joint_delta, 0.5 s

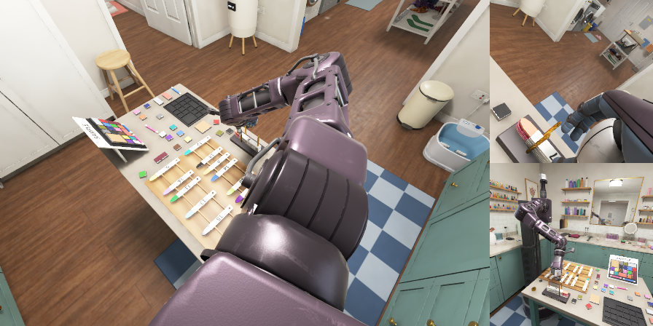R joints 13 81 -50 90 37 -68 126, 329 -562 110, 5 -3 -100, -8 -100 2, 27, tips 12 20 105, 20 59 106, 5 59 106, -8 34 53, -18 33 49. Torso joints 817. Base. Head -64 56. Camera 82 -67 706, 24 -50 -83, -90 -44 0

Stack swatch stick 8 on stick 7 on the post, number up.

R467530478577400610440499t500500500i500501500m500500500r500500502l500500500 B500500500 E500500
